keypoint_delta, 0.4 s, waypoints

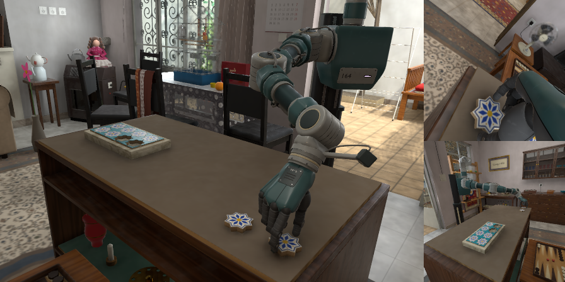R 151 375 517, 0 100 0, -71 0 -70, 37, tips 15 10 124, 15 82 125, 7 43 74, -10 40 66, -22 39 59. Base. Camera 1229, 1 33 94, 100 -3 0

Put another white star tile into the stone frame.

R500504500484500484515500514t500508500i500490500m500500499r500500499l500500500 B499499499
